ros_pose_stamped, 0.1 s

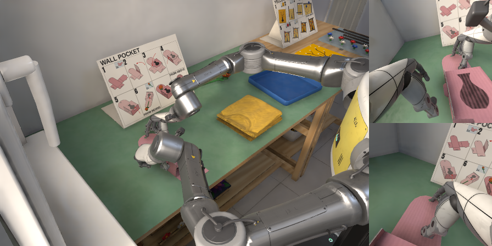R 766 -45 18, 14 31 -94, 88 -47 -2, 49, tips 11 6 134, 16 97 135, 6 47 81, -11 43 71. L 699 109 53, -11 -30 -95, -99 16 6, 30, tips 14 -18 123, 17 -81 123, 6 -47 80, -11 -44 71. Base. Camera 380 791 858, 23 -74 -64, -95 -31 2
right_pose: {position: {x: 0.7661, y: -0.0446, z: 0.0179}, orientation: {x: -0.844, y: -0.507, z: -0.144, w: 0.098}}
right_gripper: {position: 0.0492}
right_thumb: {thumb_x: 0.0114, thumb_y: 0.0064, thumb_z: 0.1339}
right_index: {index_x: 0.0161, index_y: 0.0966, index_z: 0.1350}
right_middle: {middle_x: 0.0064, middle_y: 0.0471, middle_z: 0.0806}
right_ring: {ring_x: -0.0108, ring_y: 0.0430, ring_z: 0.0712}
left_pose: {position: {x: 0.6986, y: 0.1093, z: 0.0530}, orientation: {x: 0.645, y: -0.747, z: 0.079, w: 0.140}}
left_gripper: {position: 0.0302}
left_thumb: {thumb_x: 0.0143, thumb_y: -0.0180, thumb_z: 0.1226}
left_index: {index_x: 0.0165, index_y: -0.0814, index_z: 0.1231}
left_middle: {middle_x: 0.0064, middle_y: -0.0473, middle_z: 0.0800}
left_ring: {ring_x: -0.0109, ring_y: -0.0436, ring_z: 0.0714}
base: {forward: 0.0000, left: 0.0000, turn_left: 0.000}

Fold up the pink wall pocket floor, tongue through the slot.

right_pose: {position: {x: 0.7658, y: -0.0452, z: 0.0039}, orientation: {x: -0.844, y: -0.508, z: -0.148, w: 0.089}}
right_gripper: {position: 0.0543}
right_thumb: {thumb_x: 0.0104, thumb_y: 0.0024, thumb_z: 0.1339}
right_index: {index_x: 0.0154, index_y: 0.0983, index_z: 0.1349}
right_middle: {middle_x: 0.0064, middle_y: 0.0471, middle_z: 0.0807}
right_ring: {ring_x: -0.0109, ring_y: 0.0430, ring_z: 0.0712}
left_pose: {position: {x: 0.6587, y: 0.1264, z: 0.0456}, orientation: {x: 0.695, y: -0.711, z: 0.051, w: 0.096}}
left_gripper: {position: 0.0293}
left_thumb: {thumb_x: 0.0143, thumb_y: -0.0180, thumb_z: 0.1246}
left_index: {index_x: 0.0164, index_y: -0.0812, index_z: 0.1230}
left_middle: {middle_x: 0.0064, middle_y: -0.0474, middle_z: 0.0801}
left_ring: {ring_x: -0.0109, ring_y: -0.0436, ring_z: 0.0711}
base: {forward: 0.0000, left: 0.0001, turn_left: 0.001}
